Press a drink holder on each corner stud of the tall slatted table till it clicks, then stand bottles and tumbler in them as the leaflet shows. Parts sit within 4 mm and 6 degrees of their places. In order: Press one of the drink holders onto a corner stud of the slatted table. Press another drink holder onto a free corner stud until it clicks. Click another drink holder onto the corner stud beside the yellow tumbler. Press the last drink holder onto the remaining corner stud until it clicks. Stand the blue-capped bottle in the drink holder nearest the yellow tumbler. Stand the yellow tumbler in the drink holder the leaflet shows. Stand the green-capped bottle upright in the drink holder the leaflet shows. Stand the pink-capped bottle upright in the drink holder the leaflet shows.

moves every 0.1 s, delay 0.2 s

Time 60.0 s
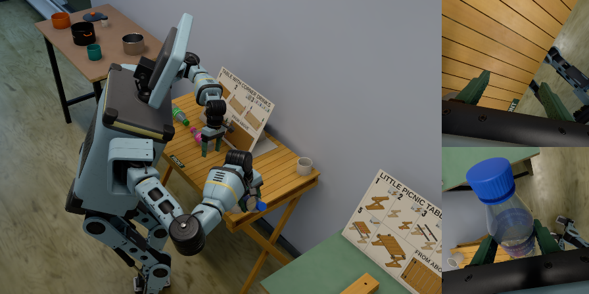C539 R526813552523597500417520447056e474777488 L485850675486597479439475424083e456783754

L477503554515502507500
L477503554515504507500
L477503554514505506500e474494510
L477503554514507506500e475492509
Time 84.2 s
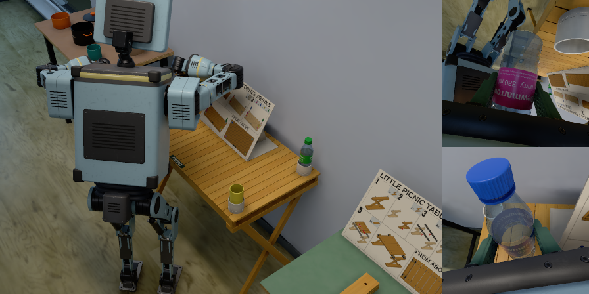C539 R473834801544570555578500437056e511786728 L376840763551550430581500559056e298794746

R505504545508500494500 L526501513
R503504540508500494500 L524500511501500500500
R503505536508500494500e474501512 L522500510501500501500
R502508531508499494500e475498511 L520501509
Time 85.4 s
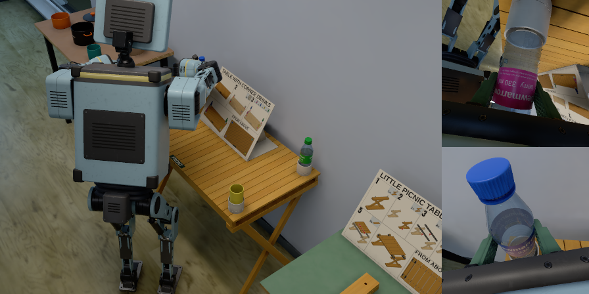C539 R477846834555549567578500437056e485790738 L397847772551551431581500559056e321799754

R499518499e491507500 L499519500
R499509499e496504500 L499510500
Re499501500
hold
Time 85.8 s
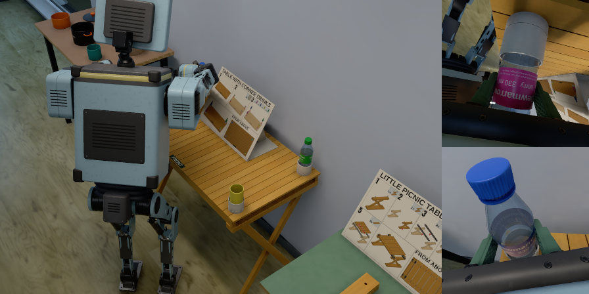C539 R477854834555549568578500437056e482792739 L397855772551551431581500559056e323803753

R500502500
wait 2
R500501500
R500500500500500500527 L500501500500500501527
hold
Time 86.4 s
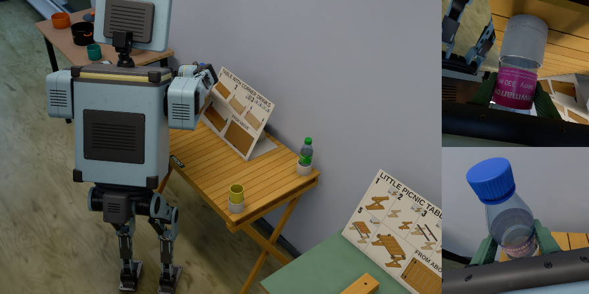C539 R477854834555549568578500437056e481792739 L397855772551551431581499559056e323803753

hold
hold
hold
hold
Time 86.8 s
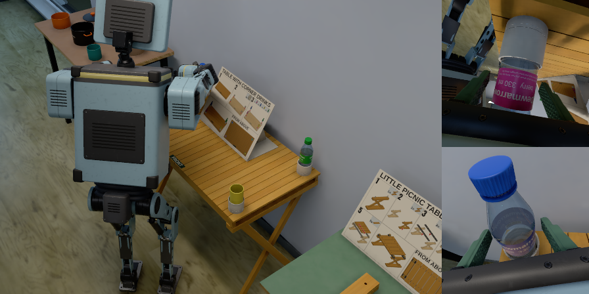C539 R477854834555549568578500437083e482792739 L397855772550552431581500559083e323803753

R499499499 L499498501
R494494491 L494493508
R487487483 L487487517
R482480477 L483480524
R479477474 L481476527
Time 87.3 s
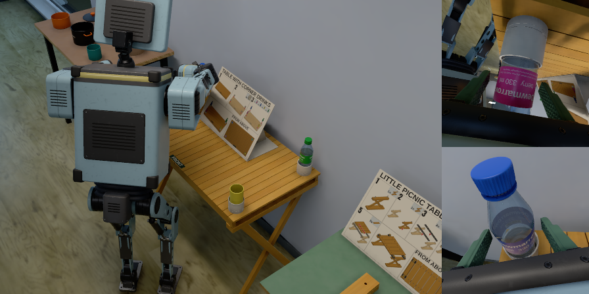C539 R475853832555549568578500437083e484789739 L395853774550552431581500559083e323801754

R480474474 L481473527
R482474476 L483473524
R485477480 L486476520
R488482485 L489481515
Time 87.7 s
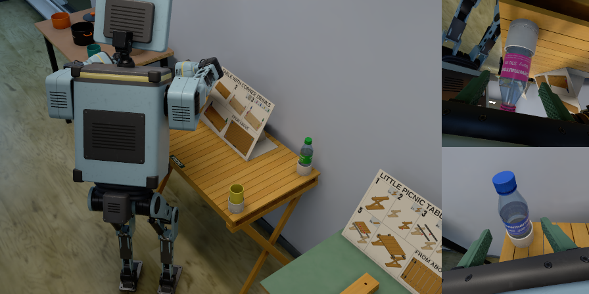C539 R466842821554549568578500437083e489781739 L387842786551552431581500559083e327795756

R493489492 L494489508
hold
hold
hold
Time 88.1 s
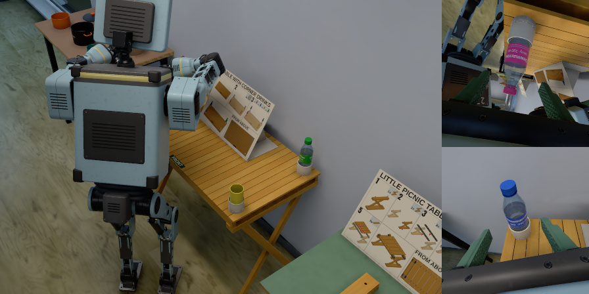C539 R462836815555549568578500437083e489778739 L383835791551552431581500559083e330792758

hold
hold
hold
hold
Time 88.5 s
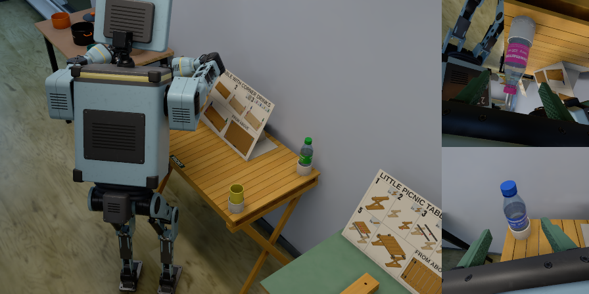C539 R462836815555549568578500437083e489778739 L383836791550552431581500559083e330792758

hold
hold
hold
hold
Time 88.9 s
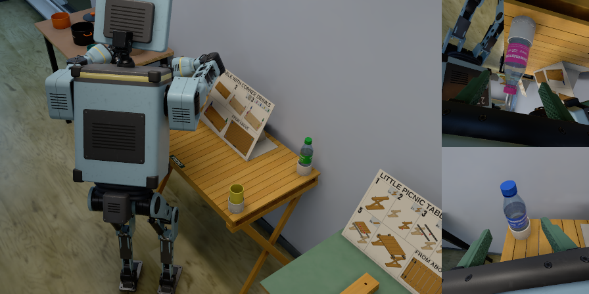C539 R462836816555549568578500437083e489778739 L383836791550552431581500559083e330792758

done
